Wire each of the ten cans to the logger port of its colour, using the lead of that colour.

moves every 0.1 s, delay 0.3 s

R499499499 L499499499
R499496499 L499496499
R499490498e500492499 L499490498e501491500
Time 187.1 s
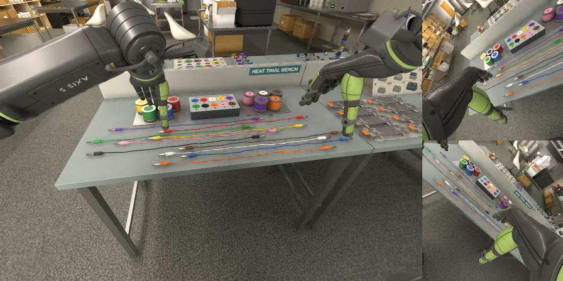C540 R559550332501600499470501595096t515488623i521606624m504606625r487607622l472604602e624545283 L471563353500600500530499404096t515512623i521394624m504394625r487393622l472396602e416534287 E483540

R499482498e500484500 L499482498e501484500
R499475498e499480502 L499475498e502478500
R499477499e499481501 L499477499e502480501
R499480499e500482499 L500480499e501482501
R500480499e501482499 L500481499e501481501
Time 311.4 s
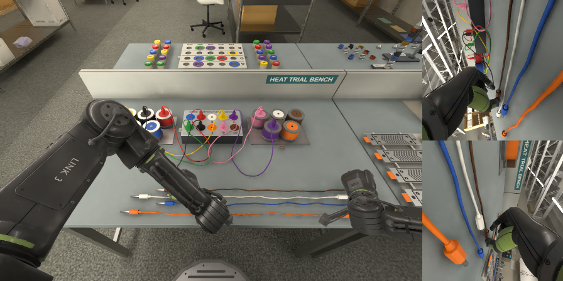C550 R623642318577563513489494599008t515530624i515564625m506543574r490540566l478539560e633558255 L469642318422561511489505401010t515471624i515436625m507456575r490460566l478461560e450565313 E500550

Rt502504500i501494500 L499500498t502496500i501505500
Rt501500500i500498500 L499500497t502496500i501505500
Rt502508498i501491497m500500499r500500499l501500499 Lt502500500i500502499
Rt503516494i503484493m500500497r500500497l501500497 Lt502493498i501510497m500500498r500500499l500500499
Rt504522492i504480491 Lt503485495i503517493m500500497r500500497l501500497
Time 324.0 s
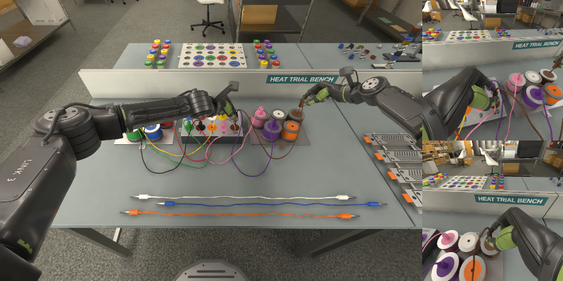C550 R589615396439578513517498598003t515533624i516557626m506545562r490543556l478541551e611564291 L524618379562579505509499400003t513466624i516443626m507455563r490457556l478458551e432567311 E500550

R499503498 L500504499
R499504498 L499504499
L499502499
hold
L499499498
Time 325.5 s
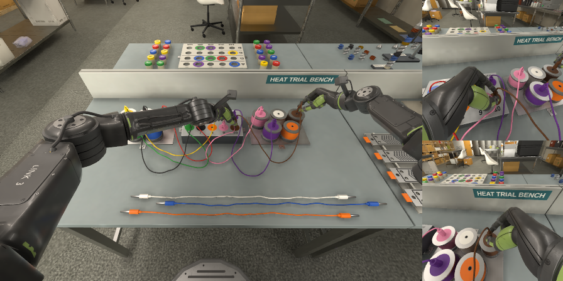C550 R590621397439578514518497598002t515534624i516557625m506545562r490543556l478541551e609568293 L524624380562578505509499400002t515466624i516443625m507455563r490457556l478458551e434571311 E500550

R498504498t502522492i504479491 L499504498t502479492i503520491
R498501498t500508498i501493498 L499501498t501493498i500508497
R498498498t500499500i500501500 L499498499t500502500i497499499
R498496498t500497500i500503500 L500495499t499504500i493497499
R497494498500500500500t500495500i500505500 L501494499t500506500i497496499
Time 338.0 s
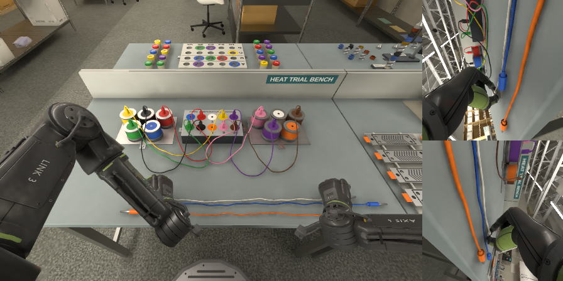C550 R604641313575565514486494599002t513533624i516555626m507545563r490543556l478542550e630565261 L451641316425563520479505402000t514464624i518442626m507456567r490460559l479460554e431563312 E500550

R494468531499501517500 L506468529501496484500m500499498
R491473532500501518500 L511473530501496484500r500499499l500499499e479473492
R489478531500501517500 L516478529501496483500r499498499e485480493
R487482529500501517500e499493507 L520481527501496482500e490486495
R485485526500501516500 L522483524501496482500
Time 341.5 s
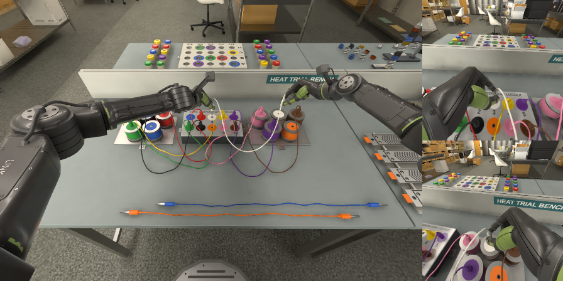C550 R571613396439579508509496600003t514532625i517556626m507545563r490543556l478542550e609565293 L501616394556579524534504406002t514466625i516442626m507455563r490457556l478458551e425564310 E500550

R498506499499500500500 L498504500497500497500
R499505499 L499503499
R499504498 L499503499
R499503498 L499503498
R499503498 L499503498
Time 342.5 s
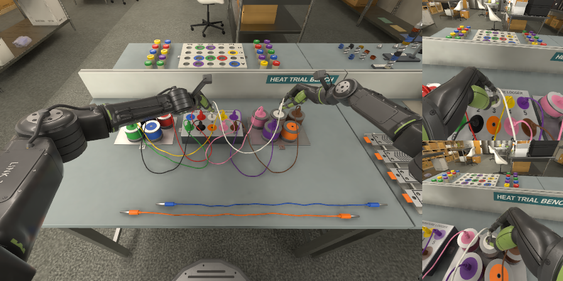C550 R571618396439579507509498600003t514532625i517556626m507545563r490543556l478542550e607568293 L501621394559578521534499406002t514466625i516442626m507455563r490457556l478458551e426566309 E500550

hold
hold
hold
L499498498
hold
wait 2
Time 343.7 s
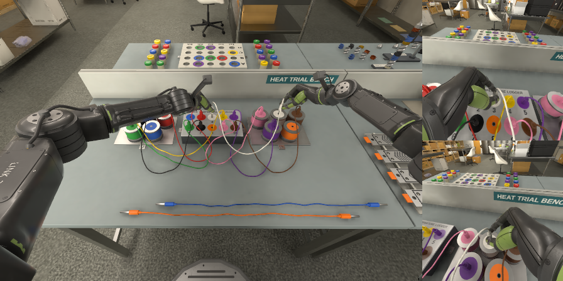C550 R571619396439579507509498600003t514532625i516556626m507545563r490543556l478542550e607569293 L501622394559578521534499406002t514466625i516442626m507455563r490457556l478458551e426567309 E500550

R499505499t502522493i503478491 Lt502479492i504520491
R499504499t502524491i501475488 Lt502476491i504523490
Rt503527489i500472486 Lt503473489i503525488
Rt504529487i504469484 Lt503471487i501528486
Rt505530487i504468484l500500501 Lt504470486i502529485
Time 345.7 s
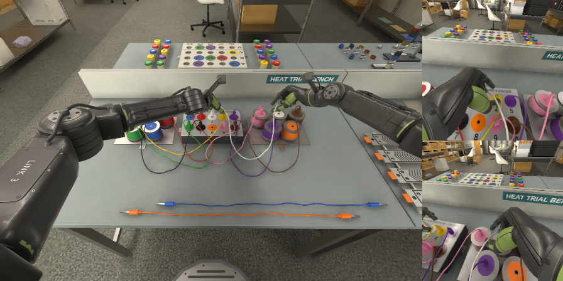C550 R561618392439579507509498600012t515528624i515566625m506544574r490540566l478540559e610565292 L511621393559578521535499406016t514474624i515431625m506457574r490460566l478461560e434567311 E500550

R499523497 L498525496t500502500m500499502
R499521497 L498527496t499503500
R498520497 L498525497m500500503
L498521496t499505501
Lt499503501
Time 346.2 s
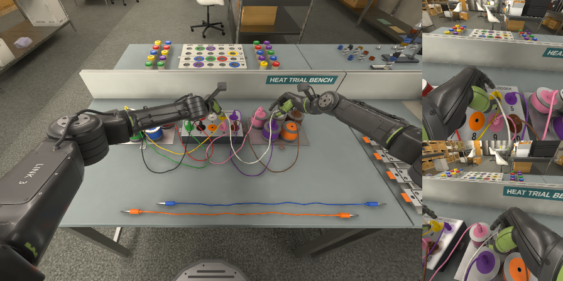C550 R561625393439579509509496599011t515528624i515565625m506543573r490540566l478540559e608570294 L512627394559578522534501406012t517471623i515431625m506456572r490460566l478461560e437572312 E500550

R498519496m501500502r500499501 Lt499503501m501500503
hold
Rm500500503 Lm501501504
R498517496t500498500i500503500 L498519497r499501500
R500505496496499498500r500500501 L496507496497499502500t500501500
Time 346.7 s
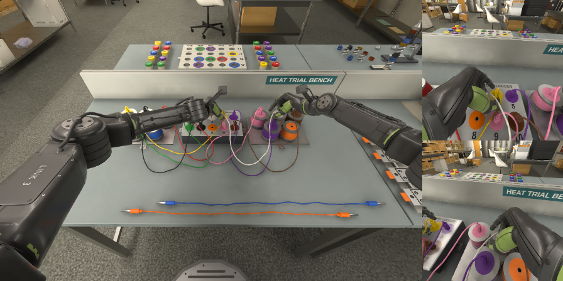C549 R562625394440579511509494599011t515528624i515565625m507543573r490540566l478540559e608570295 L512628395558578522533502406018t515476625i515431625m506456573r490459566l478461560e437572313 E500550

R503489495496499494500t500498500m500501502 L493491495496500506500m501501504e494484504
R509475491497500490500 L490479490497501510500e489473504
R515468482499500486500 L486471480498502514500t501500500m500501501r501500500
R518474471500499484500e520467484 L485476470499503516500m500501499
R521487464500499483500m500500499 L485487465498503518500t501499500m500500497
R522497463500499483500 L486497464498504518500t500499500i500502500m499499497
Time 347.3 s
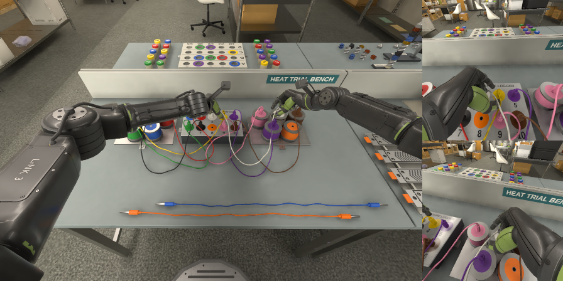C550 R563621390449586507508497600015t515526624i515568625m506544576r490540567l478540559e611562291 L509624390549585518532502405017t514476625i515431625m507457577r489460566l478461560e434565311 E500550

R522503463499499482500m500500499 L486502464498504518500i500501500m499499499
R522504463499499482500 L485504463498503518500e499485501
R522504462500499482500e515496477 L485504463497503519500
R522504461500499482500 L485504462497504519500
R522503462500499482500 L486503462498504518500
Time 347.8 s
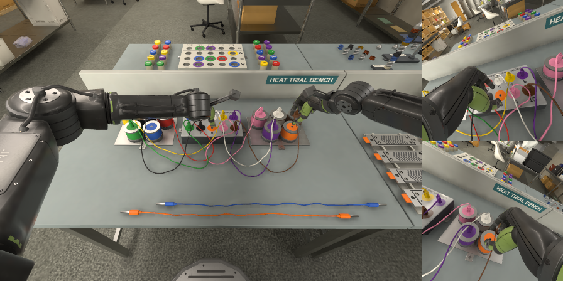C550 R578616371482598507505494600015t515525624i515568625m506544575r490540567l478540559e624551277 L500619371518598513523509403016t515475625i515432625m506457574r490460566l478461560e428553312 E500550

R522507462499500482500 L486507462498503518500
R522508463499500483500 L486507463498503519500
R522510464500499482500 L486509463497503519500
R521512464500499482500 L487510464497504518500e518498503
R521513464499499482500 L487511465498504518500
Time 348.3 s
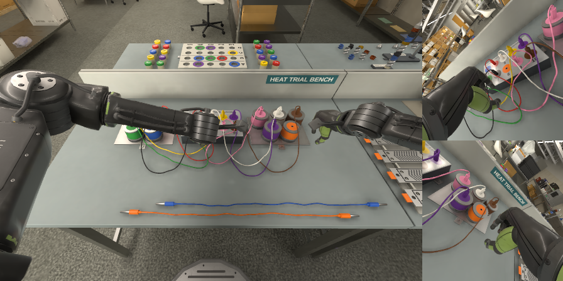C550 R591618353512599507501492600015t515525624i515568625m506544575r490540567l478540559e630550266 L492622353488599510514512402016t515475625i515432625m506456575r490460566l478461560e430548313 E500550

R521513465499499482500 L487511465498503518500
R520514465500499482500 L487512465498503518500
R520514465500500482500 L487511466498503518500e526510501
R521515464500500481500 L487512465498503519500e529513500
R522516463500499481500 L487513464498503518500e526518499
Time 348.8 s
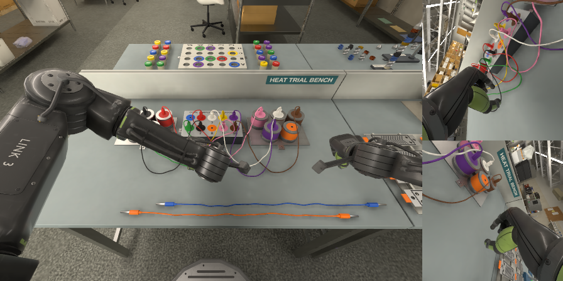C550 R604625334544590508497493600015t515525624i515568625m506544575r490540567l478540559e634553255 L484627334456589508504511401016t515475625i515432625m506456575r490460566l478461560e439550314 E500550

R522516464500499483500 L487514465498503516500e527518497
R521516466499499485500 L486515466498503515500e532511496
R518513472500500490500 L488513472499502511500e531507495
R513511479500500494500 L491511479499501506500e520507496
R507506488 L494506488499500503500e511505497
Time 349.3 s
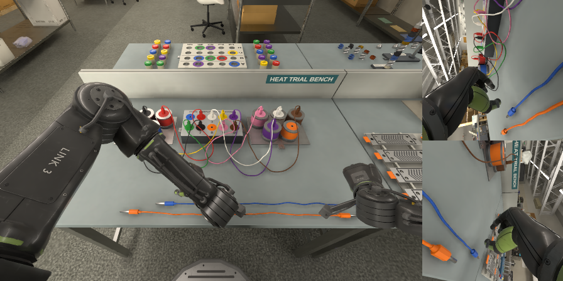C550 R619634313572569510493493600015t515525624i515568625m506544575r490540567l478540559e635555247 L475634314427568509493506400016t515475625i515432625m506456575r490460566l478461560e456558314 E500550

hold
L499500499
hold
hold
hold
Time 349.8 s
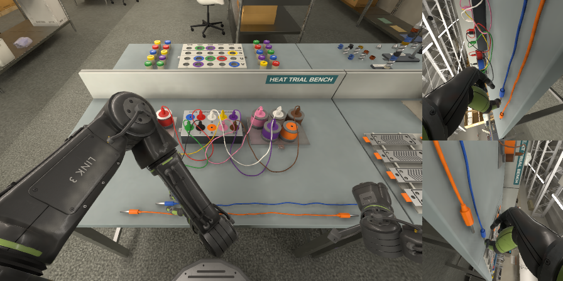C550 R624638306577563510492494600015t515525624i515568625m506544575r490540567l478540559e635555245 L471638306422561510491505401016t515475625i515432625m506456575r490460566l478461560e462560313 E500550

hold
R499499500 L500500500
hold
L500500499
hold
hold
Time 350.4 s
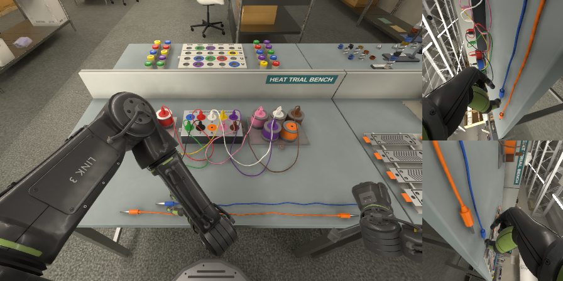C550 R624638307577563510492494600015t515525624i515568625m506544575r490540567l478540559e635556245 L472638307422561510491504400016t515475625i515432625m506456575r490460566l478461560e462560313 E500550

R500505499t500505500i500496500 L498504499t500494500i500505500
R501511499500499499500 L498510499501501500500
R500511499t500505500i500496500 L498511499501502500500t500495500i500505500e498512499
R500508499500499500500t500504500i500496500 L498508499t500495500i500505500
R499504499t500504500i500496500e500503498 L499504499t500495500i500505500
Rt500504500i500496500e500503497 L500501499t500495500i500505500
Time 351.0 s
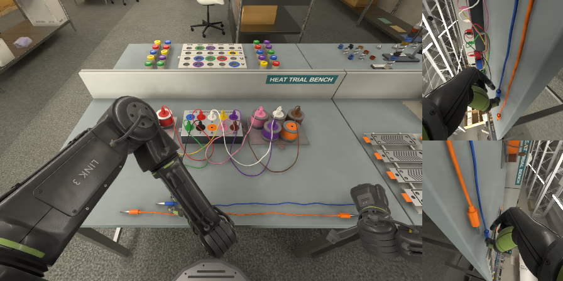C550 R625642306578562510492494599009t515530624i515565625m506544575r490540567l478540559e634557248 L472641306422561511490505401008t515470625i515436625m506456575r490460566l478461560e462563312 E500550

Rt501505500i500496500 Lt501494500
Rt501505500i500495500 L499500499t502494498i501506498m500500499
Rt502504499i501496499m500500499r500501499 Lt503487495i503514495m500500497r500500498l501500498
Rt502511496i502489496m500500497r500500497l501500498 Lt504480492i504521491r500500497
Rt502512496 Lt503485495i502515495m500500497r500500497l501500497
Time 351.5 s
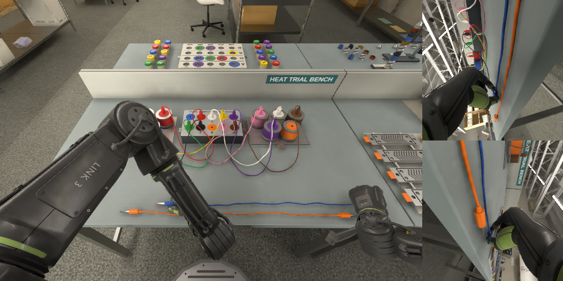C550 R624643307577562510491494599002t514534625i515560626m506544575r490540567l478540559e635558247 L472642306422561512490505401002t514465625i515440626m506456575r490460566l478461560e462564312 E500550

Rt502509497i501492497m500500497r500500497l501500497 Lt503484494i502517493m500500497r500500497
R499498500m500500497r500500497 L499498499500500499500t503481493i503519492m500500497r500500497l501500498
R496489502500500502500m500500497r500500497l500500498 L496489502500500496500t503487496i502513495m500500497r500500497l500500498
R491478506500500505500m500500497r500500497l500500498 L492479507500500492500t502491497i501508497m500500497r500500497l500500498e475483506
R483471514501501509500 L485472515500499488500m500500497r500500497l500500498e459470508
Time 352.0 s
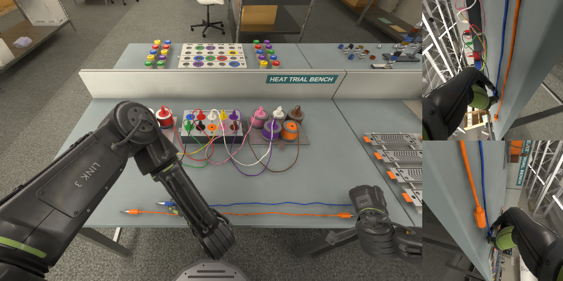C550 R625643306577562510491495599001t514535624i516559625m506544571r490540563l479540556e634558247 L472642306422561512489505401001t514465624i516442625m506456570r491460562l479461556e462564312 E500550

R476469521501501511500m500500497r500501497l500501498 L478469522500499485500m500500497l500499498e449458506
R471471525500500511500 L476470527499499483500m500500497r499499498l500499498
R468474525500500511500m500500497r500501498l500501498 L476473528499499483500t502490497i501510497m500500497
R465479524500501512500 L480478527500499484500t502491497i501509497m500499498l500499499
R463483522500501512500m500500497r500501498l500501498 L485483524500500485500r500499499l500499499e447481482
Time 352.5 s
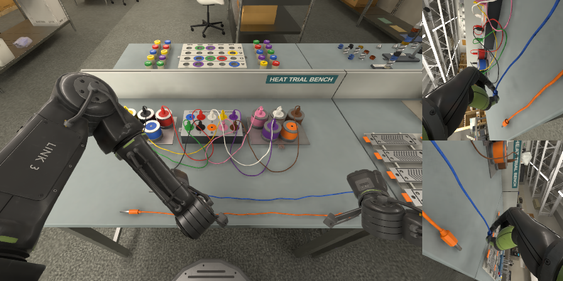C550 R615629315567574510493493600001t514535624i516559625m507544566r490540558l479541553e635554245 L464629316438578510492507401002t514465624i516441625m506456565r490460558l479460553e438546315 E500550

R459486521500500512500 L489488520500500488500e452497482
R456488520501500512500 L490491517501499490500r500498499l500499499e460506483
R454489519501501512500m500501499r499502499 L491492516501499490500e463507482
R453490520500501512500 L491492516500500490500e467503481
R452491519500500512500 L491493516500500490500e473499482
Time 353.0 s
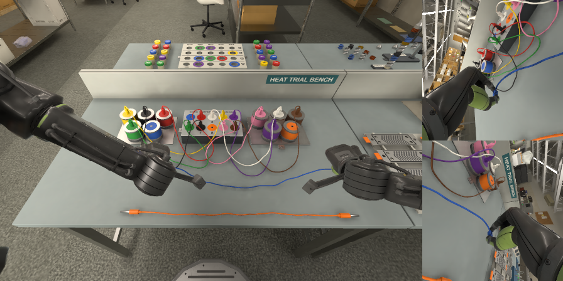C550 R593622327549587509495492600001t514535624i516559625m507544563r490541556l478542551e633556259 L458622328460591509496508400002t514465624i516441625m506455563r490459556l478458551e411539305 E500550

R452490519500500513500 L492492516500499489500
R453490519500501513500 L492493517500499488500
R454490519501501513500 L492493518500499488500
R454491518501500513500e478502529 L492493518500499488500
R453491518500500513500e478501528 L492492518500500488500
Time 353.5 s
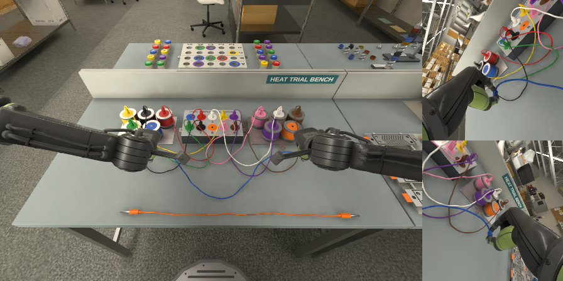C550 R567617338527596508499492600002t514535624i516559625m507545562r490543556l478542551e624558278 L454618338479597508499508400002t514466624i516441625m506455563r490458556l478458551e396539295 E500550

R453491519500500512500e475503528 L492492518500500489500
R454491519501500512500e475505525 L492493518500499489500
R454491519501500513500e474505523 L492493518500499488500
R455492519500501513500e473505522 L493493517500499488500
R454491518500501513500 L493493516501499489500
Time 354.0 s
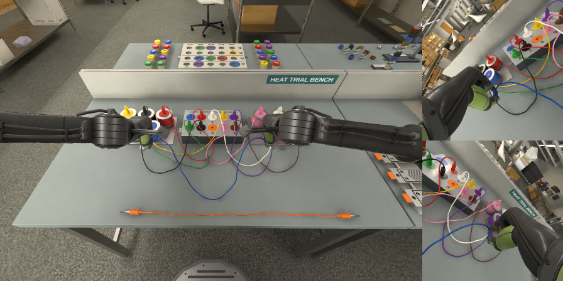C550 R541613349504600508501492600002t514535624i516559625m507545562r490543556l478542551e611560293 L451615348501600508501508400002t514466624i516441625m506455563r490458556l478458551e388539287 E500550

R454491518501500513500t501509497 L493493515501500490500
R455492519501500513500 L494494514500500490500
R456492520501500512500t501511497i502490497 L494495514500499490500
R458493523500501513500t501513496i502488496e470505514 L495496515500499490500
R461494526500501514500t502515495i502486495 L494496515500500489500
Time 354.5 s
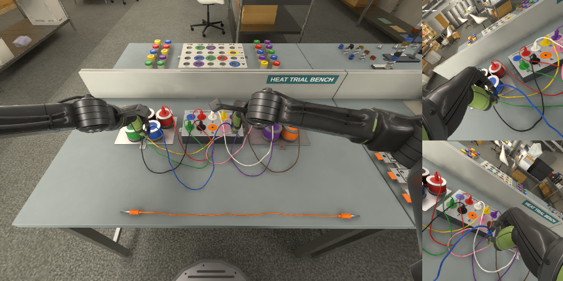C550 R515609359481598508504493600002t514535624i516559625m507545562r490543556l478542551e596563303 L448612357521597508504507400002t514466624i516441625m506455563r490458556l478458551e384541282 E500550

R465494530501501514500t503517494i503484494 L493495519500500487500
R468496533501501514500t503519493i503482493 L491495522500499484500
R471498537501500515500t503520492i503481492 L492496521500499484500
R475502540501500515500 L492499518500499485500e503508505
R480508538501501513500 L494502516500499488500e502518505
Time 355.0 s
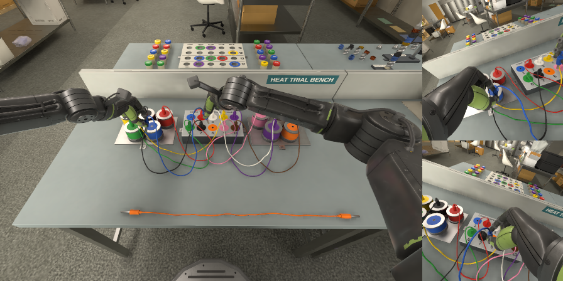C550 R492606375457590508507495600001t513536624i517559625m507545562r490543556l478542551e580567310 L445610367544590508507505400002t514466624i516441625m506455563r490458556l478458551e384542281 E500550

R485516532501501511500 L496505515500499490500e502522504
R492520520 L498506510500499494500
R500521509501501502500 L501507505
R503511502t505516494i503484494
R503503500t504510497i502490497 L502500499
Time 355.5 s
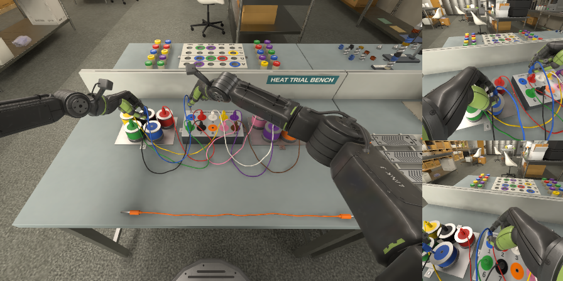C550 R481612392439579508508497600001t513536624i516559625m507545562r490543556l478542551e565573311 L442612376561579508509503400002t514466624i516441625m506455563r490458556l478458551e385549283 E500550

Rt503508498i501493498
hold
hold
Ri501492497
R502499498 L503497498
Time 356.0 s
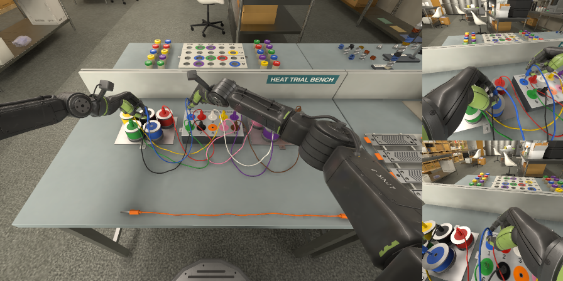C550 R481616393439579509509496600002t514535624i516559625m507545562r490543556l478542551e563575311 L442613377561579508509503401002t514466624i516441625m506455563r490458556l478458551e385550284 E500550

R503499498
hold
hold
hold
R501502498498500501500 L502501500502500499500
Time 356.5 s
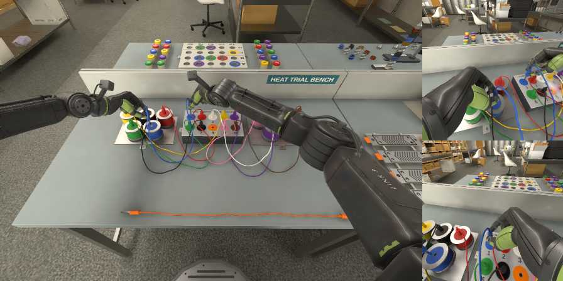C550 R481616393439579509509496599002t514535624i516559625m507545562r490543556l478542551e564575310 L443613377561579508509503401002t514466624i516441625m506455563r490458556l478458551e385550284 E500550

R501504498497500502500 L502504500504500499500
R502505499498500502500 L501505499503500500500
R501505499 L501504499
R501504498e497499501 L502504499
R501503498 L502504498
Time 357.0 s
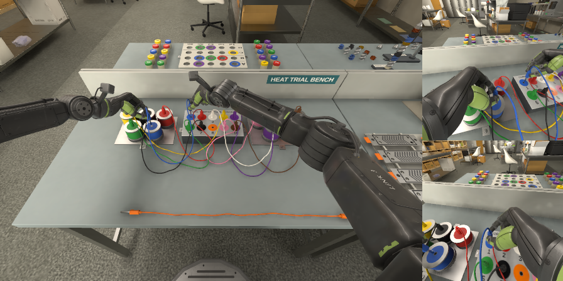C550 R481618393438578506509499600002t514535624i516559625m507545562r490543556l478542551e563575310 L443615378562578511509507401002t514466624i516441625m506455563r490458556l478458551e385552284 E500550

R502503499 L502503498
R501504499 L502503499
L502502499
hold
R501499498
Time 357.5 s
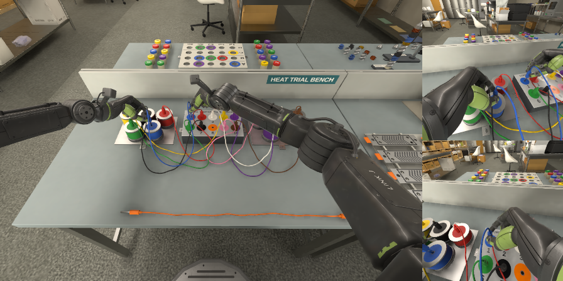C550 R481621393437578506509499600002t514535624i516559625m507545562r490543556l478542551e563576310 L443618378562578511509507401002t515466624i516441625m506455563r490458556l478458551e386554284 E500550

hold
Rt503511497i501491497 L501499498t502489497i502511497r500499500
R501502499t503513496i501489497 L501503498t502487496i502512496
R501507499i502489496 L501507499
R501510498 L501509499i502513495
R501512498t502514495i502487495 L501512498t501484495i502515494
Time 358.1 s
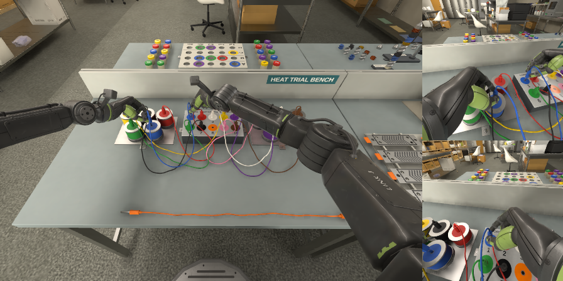C550 R481621393437578506509499600002t514535624i516559625m507545562r490543556l478542551e562576310 L443618378562578511509507401002t515465624i516442625m506455563r490457556l478458551e386554284 E500550

R501510499t502517494i502484494 L502511498t501481493i503518492
Rt502520492i503482493 Lt502478491i504520491
Rt503522491i504479492 Lt502475490i504523490
Rt503525489i505477489 Lt502473489i503525488
Rt503527488i503473487 Lt502472488i501527487
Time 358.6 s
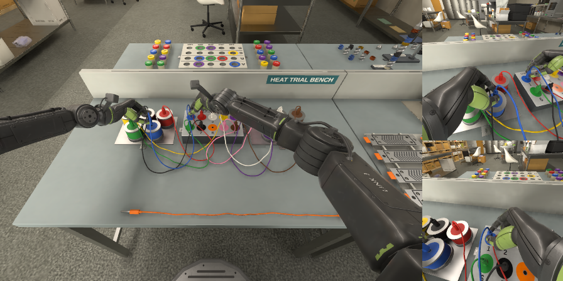C550 R481624394437577507509499600001t515536624i516559625m507545562r490543556l478542551e561578310 L443621379562578512510508401002t516465624i516442625m506455563r490457556l478458551e386557285 E500550

Rt502522491i502476489
R501502498t501510497i503489497 L501502498t501478491i502521490m500501501r500501501l500501501
R500498498t501500500i503501501 L501500498t500493497i501505497m500502504r500501502l501502505
R500496498t501497500i503503501 L502497498t499507500i498493500m500500507r500503506l501503506
R500494498t501496500i502504500 L502494499t498510500i493489500m500500510r500502508l500502507
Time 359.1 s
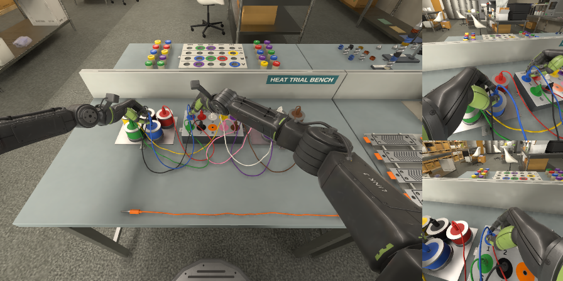C550 R481624394437577507509499600000t515536624i516559625m507545562r490543556l478542551e561578310 L443621379561578512509508401001t516465624i517443625m506455563r490457556l478458551e386557286 E500550

R496491498t501491500i500508500m500499504r500498504l500499503 L505491499t499511501i497489501m500500506l500501506
R493489499t500492500i498506499m500498507r500499504 L511488498t499506501i497495500m500500504l500500505
R488490496t499494500i497503499m500499508r500498507l501498506 L517488496t500501501m500500501r500500502l500500502e506479509
R484493494i497501500m500500506l501499503 L521491493i499501500l500499500e510475511
R483496492m500500505r500500503e489498499 L521496489e503495504
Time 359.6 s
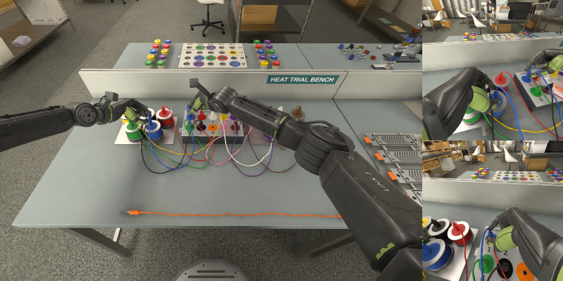C550 R479622393437578506509499600011t516529624i519566626m507544565r490542558l478541552e560577310 L444619378561578511509507401016t515475624i516431626m506456573r490460565l479461559e387553285 E500550

R486499492r500500502l500500502e490499500 L518499489l500500499e497515496
R491505493r500500502 L510505492
R496509496m499500501r500500502 L505509496
R501514498r500500502l500500501 L503514498
R502517498 L502517498
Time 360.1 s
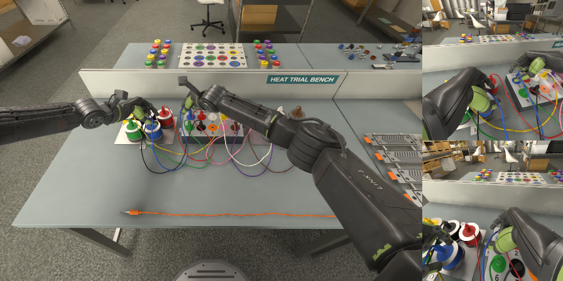C550 R471620390438578506509499600015t515525624i515569626m507543574r490541564l478540557e556576310 L452617375561578511510507401016t515475625i515431626m506456574r490460566l479461560e387552286 E500550

R503520498m500501502l501500501 L501520498
R503524497 L500523497
R503527497l501499501 L500526496m500500502
R502524497r500499500 L501524496r499500500
R503522496l500499501 L501520496m500501503
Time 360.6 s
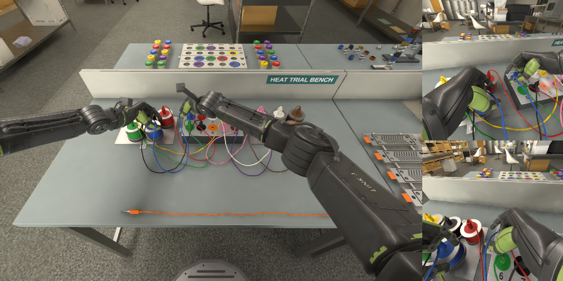C550 R471625391438578508509497600015t515525624i515568626m506543573r490541566l479540559e553579310 L453622376561578513509509401016t515475625i515431626m506456573r490460566l478461560e388558288 E500550

L502520496
Rt500500501
Rm501499502r501499499
hold
Rl500501500 Lr501500501
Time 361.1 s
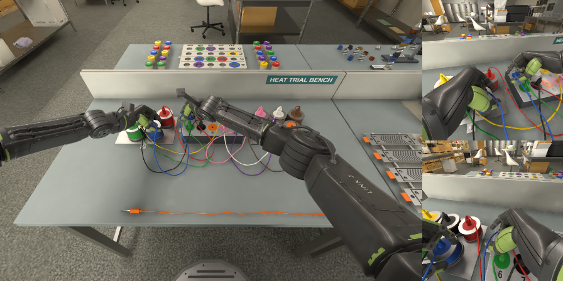C549 R471627392439578509508495600016t515525624i515569626m506544574r490540567l479538560e553580311 L452625376560579514509511401016t515475625i515431626m506457574r490460566l478461560e388560288 E500550

Lm500500502e501513498
Le499520493
Rm500500501 Le500523493
Le501523493
Le502524493
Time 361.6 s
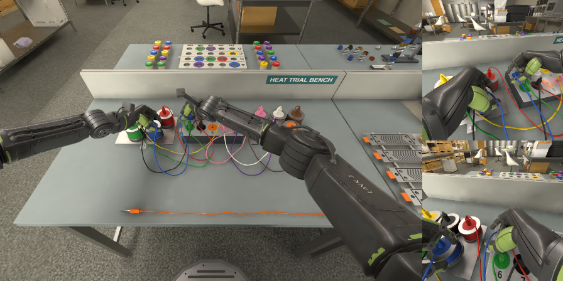C549 R471627392439579509508495600016t515525625i515569626m506543575r490540566l479539560e553580311 L452625376560579514509511401016t515475625i515431626m506457574r490460566l478461560e387562288 E500550

L502520496m500499502r500500501e503524493
Rr500499499l501500500 Le504525492
Le505526492
Le506527491
Le507528491
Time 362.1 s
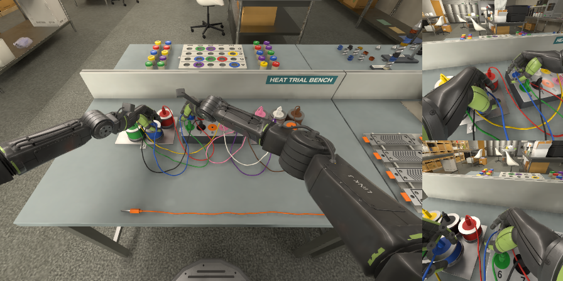C549 R471628392439579509508495600016t515525625i515569626m506543574r490540566l479539560e552580311 L452625376560579515509511401016t515475625i515431626m506457574r490460566l478461560e387574283 E500550

Lr500500501e509528491
Rl500500501 Le510527491
R502521498m500500501 Lm500500502e512528491
Le514529491
Le517529491
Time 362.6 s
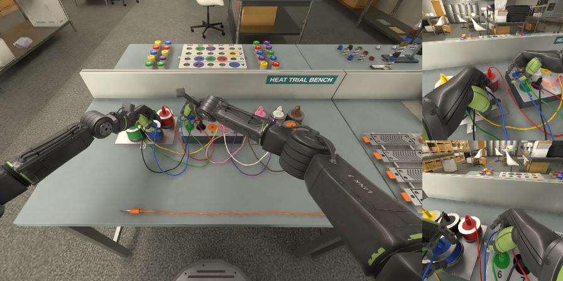C549 R471627392439579509508495600016t515525625i515569626m506543574r490540566l479539560e553580311 L452625376560579515509511401016t515475625i515431626m506456574r490460566l478461560e390586279 E500550

Le519529491
R502521497 Le521529491
Le523528492
Rl500501500 Lr500501500e525527492
Le528527493
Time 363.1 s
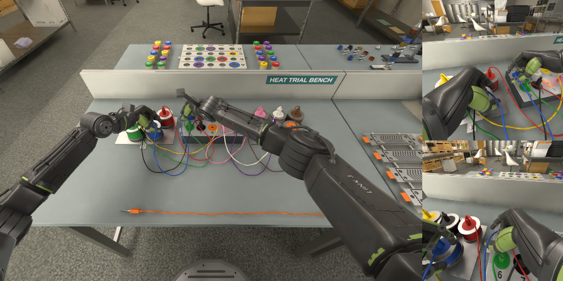C549 R471627392439579509508495600016t515525625i515569626m506543574r490540566l479539560e552580311 L452624376560579515509512401016t515475625i515431626m506456574r490459566l478461560e398599275 E500550

Rr500500499 L503520496e530526494
Lm501501501e532524495
L503520497495500497500e534521496
Le536519497
Rm501500501 Le537517498
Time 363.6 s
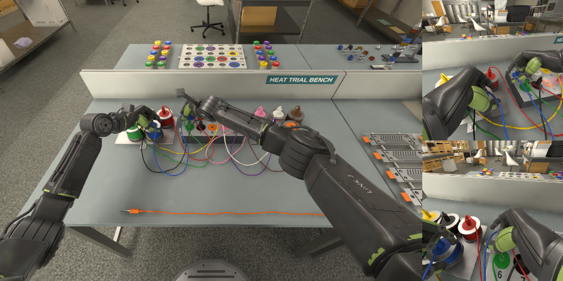C549 R471627392439579509508495600016t515525625i515569626m506543574r490540566l479540560e552580311 L452624376560579515509512401016t515475625i515431626m506456575r490460567l478461560e412610274 E500550

Rl500499500 L503521496e538514499
Le538511500
R503510497496501500500 L501511496495501500500
R505494497496501496500 L499498496495501504500r500501499
R510477495497501493500r501499500e516482507 L496485493496500508500
